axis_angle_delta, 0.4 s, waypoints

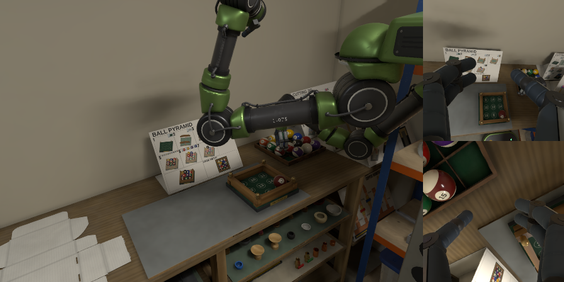R 611 -16 116, -9 4 -99, -91 39 10, 58, tips 0 -38 146, 12 37 147, -12 37 147. L 466 325 670, 83 -16 -53, -12 -99 11, 47, tips 0 33 145, 12 -32 147, -12 -32 146. Base. Camera -300 839 741, 80 -41 -43, -49 -87 -8

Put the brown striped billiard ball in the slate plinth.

right position: 6.6 -6.3 -1.6; rotation: -0.22 -0.41 -0.89 11.3; gripper: 5.8; thumb: 0.0 0.0 0.0; index: 0.0 0.0 0.0; middle: 0.0 0.0 0.0
left position: 0.0 0.0 0.0; rotation: 0.81 0.58 0.01 0.1; gripper: 4.8; thumb: 0.0 0.0 0.0; index: 0.0 0.0 0.0; middle: 0.0 -0.1 0.0
base: 0.0 0.0 0.0
